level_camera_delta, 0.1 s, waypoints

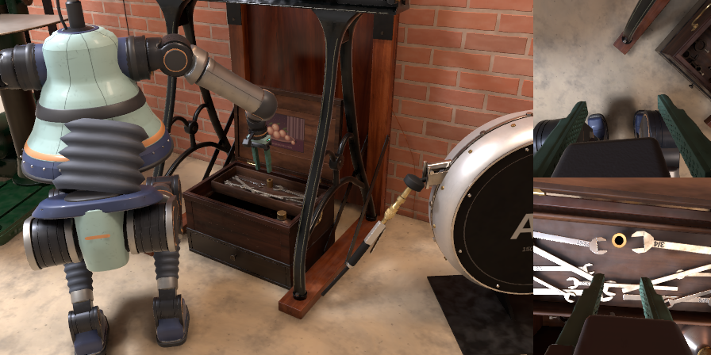R -44 866 1768, 9 99 11, 83 -1 -56, 40. L -499 611 1669, 0 100 0, 98 0 19, 80. Camera 1182, -2 46 89, 100 4 0

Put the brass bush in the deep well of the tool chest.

R517524539503500498500 L500500500
